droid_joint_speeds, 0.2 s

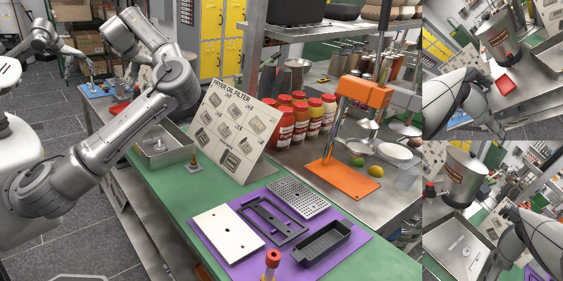R joints 117 40 -65 90 -95 98 -105, 536 44 293, 0 0 -100, 100 0 0, 104, tips 6 -39 115, 25 142 112, 7 143 112, -11 143 109. L joints 6 91 36 124 93 -94 36, 464 489 233, 0 0 -100, -100 0 0, 104, tips 9 10 133, 25 -112 135, 7 -113 135, -11 -113 131. Torso joints 587. Base. Camera -10 -840 676, 61 60 -51, 72 -69 4

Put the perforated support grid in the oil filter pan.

[-0.14, 0.25, 0.02, 0.21, -0.02, -0.06, -0.03, 0.00, 0.001, 0.009, 0.002, 0.000, -0.017, 0.018, 0.000, -0.021, 0.017, 0.000, -0.018, 0.018, 0.01, 0.03, -0.03, 0.01, 0.01, 0.02, 0.03, 0.00, 0.000, 0.000, 0.000, 0.000, 0.000, 0.000, 0.000, 0.000, 0.000, 0.000, 0.000, 0.000, 0.000, 0.000, 0.000, 0.00]
